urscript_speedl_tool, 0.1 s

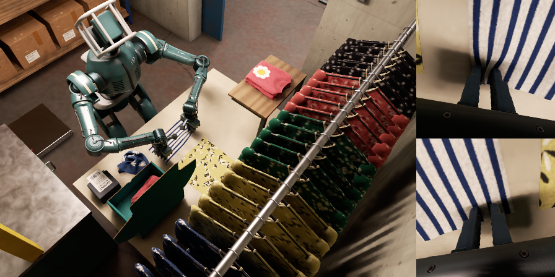R -204 1487 826, 1 100 -1, 75 -1 -66, 15. L -61 1487 1007, 1 100 0, -75 1 66, 15. Base. Camera 1501, 2 84 54, 100 -3 0

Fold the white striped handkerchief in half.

speedl(in_tool([-0.001, -0.019, 0.010, 0.00, 0.00, 0.00]), a=5) # right
rq_move(231) # right
speedl(in_tool([0.000, 0.020, 0.000, 0.00, 0.00, 0.00]), a=5) # left
rq_move(232) # left
set_base([0.000, 0.000, 0.00])
